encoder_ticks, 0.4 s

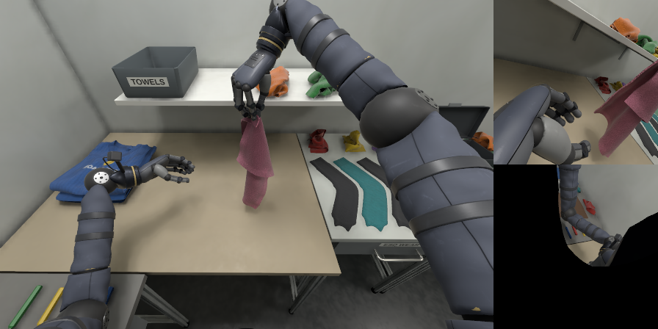R joints 100 4 -67 39 115 -111 -80, 572 -19 411, 3 -4 -100, -62 78 -5, 1, tips 18 37 124, 21 52 126, 3 53 125, -13 47 122, -28 49 109. L joints 19 19 10 96 78 -76 17, 562 190 207, -6 -91 -42, -99 10 -6, 36, tips 15 -21 124, 21 -73 126, 4 -73 126, -12 -73 121, -28 -75 109. Torso joints 727. Base. Head 0 43. Camera 133 0 644, 73 0 -68, 0 -100 0
3190,2094,1288,2487,3351,785,1139,1,18,37,124,21,52,126,3,53,125,-13,47,122,-28,49,109,2270,2267,2157,3136,2934,1185,2244,36,15,-21,124,21,-73,126,4,-73,126,-12,-73,121,-28,-75,109,727,0,0,2048,2047,2536

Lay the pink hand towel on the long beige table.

3190,2094,1288,2488,3351,784,1139,0,19,72,106,19,29,115,4,44,120,-12,48,121,-27,49,109,2438,2254,2073,2954,2993,1097,2192,36,15,-21,125,21,-72,126,4,-73,126,-12,-73,121,-28,-75,109,727,0,0,2048,2049,2537
